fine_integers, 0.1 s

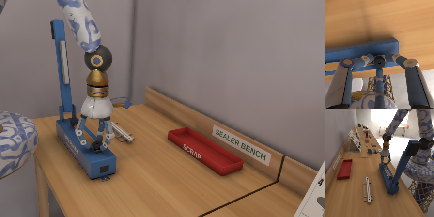R 372 -86 90, -1 0 -100, -64 -77 0, 34, tips 0 -25 146, 22 13 147, -21 12 146. Base. Camera 57 -813 490, 57 75 -33, 81 -57 9
37166,-8573,9036,29508,-10710,-91,3369,0,-2481,14607,2161,1270,14652,-2146,1215,14630,0,0,0

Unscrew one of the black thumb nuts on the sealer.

37185,-8570,8982,26180,-17282,-115,3395,0,-2481,14605,2168,1281,14647,-2069,1206,14621,-17,15,1
